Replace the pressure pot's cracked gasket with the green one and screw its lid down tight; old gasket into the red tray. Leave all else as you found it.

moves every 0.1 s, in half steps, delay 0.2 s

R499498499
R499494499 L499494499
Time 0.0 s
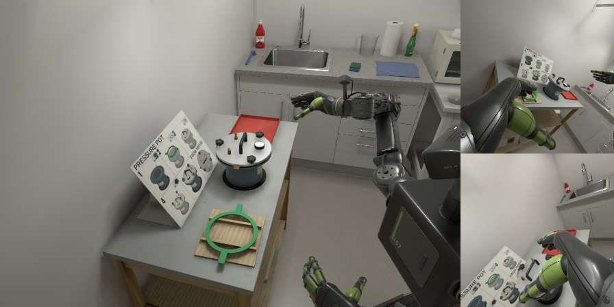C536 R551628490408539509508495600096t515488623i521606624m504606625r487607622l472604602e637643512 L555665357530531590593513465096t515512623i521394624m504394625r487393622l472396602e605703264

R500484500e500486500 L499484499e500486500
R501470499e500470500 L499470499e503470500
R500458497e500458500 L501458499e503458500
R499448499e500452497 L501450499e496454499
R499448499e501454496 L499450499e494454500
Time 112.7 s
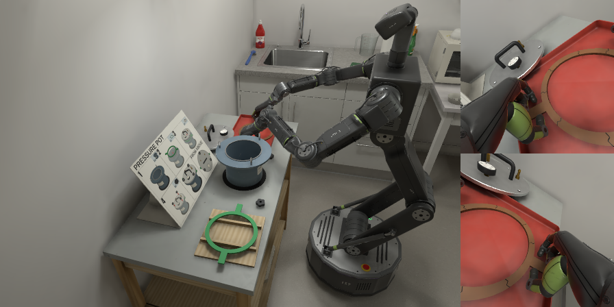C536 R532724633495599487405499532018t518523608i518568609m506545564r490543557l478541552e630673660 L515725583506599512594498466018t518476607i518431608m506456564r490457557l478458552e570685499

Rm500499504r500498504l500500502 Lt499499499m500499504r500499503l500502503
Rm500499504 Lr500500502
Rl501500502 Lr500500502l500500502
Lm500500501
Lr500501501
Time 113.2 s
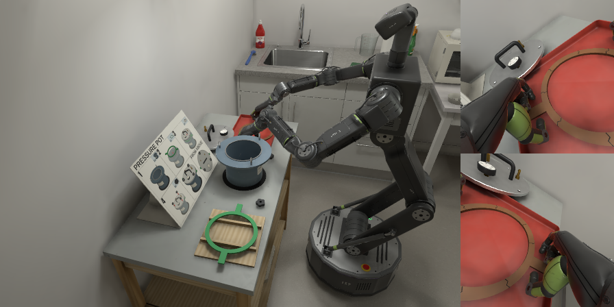C536 R532724633495599487405499532025t517519606i516575608m506544573r490540565l478539558e630673660 L515725583506599512594498466025t516481607i517425607m506456573r490458563l479462558e570685499

Rl500500501 Lr500501501l500499501
R502494499 L502492499
R502478499 L502468499r500500501
R502456499e494476509 L502438499503500501500
R502436499 L502414499
R503424501 L503402498500500500500
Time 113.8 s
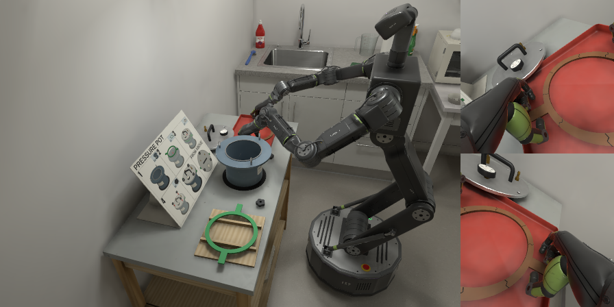C536 R532721633495599487405499532025t517519606i516575608m506544574r490540566l479539560e630672660 L515721583506599512594499466025t516481607i517425607m506456574r490460566l478461560e569684499

R502418499 L504396500
R502418499 L503394501
R500418500 L503394501
R500416500 L502392499e474446518
R502418499 L502394499e476444519
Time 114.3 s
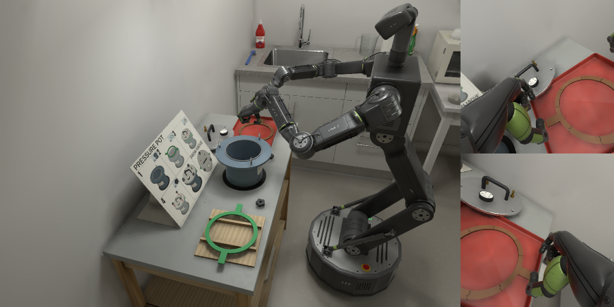C536 R532700633494599487405499532025t517519606i516575608m506544574r490540566l479539560e628664663 L515694583506599513594499466025t516481607i517425607m506456574r490460566l478461560e563674500

R502420499 L503398498e479442522
R502430499 L504410500
R502446499 L502426499
R502470499 L502458499
L502484499
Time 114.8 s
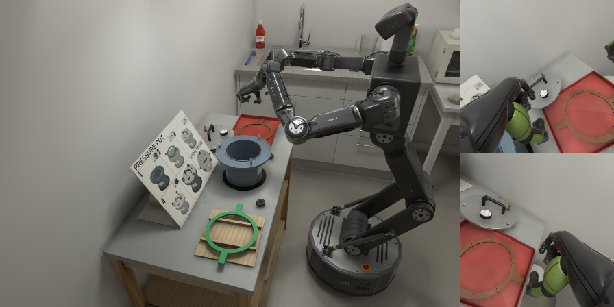C536 R532680633495599487405499532025t517519606i516575608m506544574r490540566l479539560e625654664 L515668583506599513594499465025t516481607i517425607m506456574r490460566l478461560e557660505

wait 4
R503498498
hold
hold
hold
B499506503
B498517507
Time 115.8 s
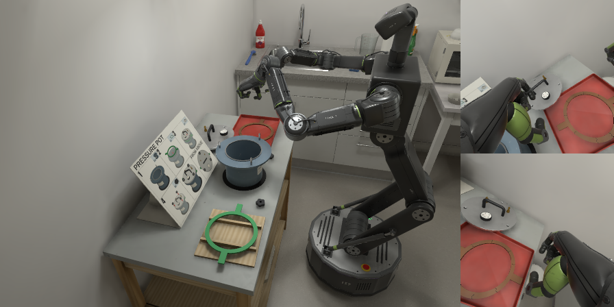C536 R532678633495599487405499532025t517519606i516575608m506544574r490540566l479539560e624652664 L515664583506599513594499465025t516481607i517425607m506456574r490460566l478461560e557657506

B496529512
R497494483502500499500 B494540517
B493549521
B492555523
B491557525
